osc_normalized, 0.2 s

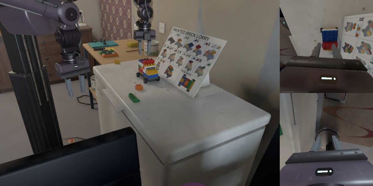R 361 -230 123, 0 0 -100, -51 -86 0, 38. L 487 249 157, 0 -1 -100, 81 58 0, 38. Base. Camera 802 -813 475, -27 84 -46, 95 31 0

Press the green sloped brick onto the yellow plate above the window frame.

[-0.001, -0.002, 0.000, 0.000, 0.000, 0.000, 0.30, 0.029, -0.315, 0.053, 0.011, 0.001, -0.423, -0.39, 0.000, 0.000, 0.000]
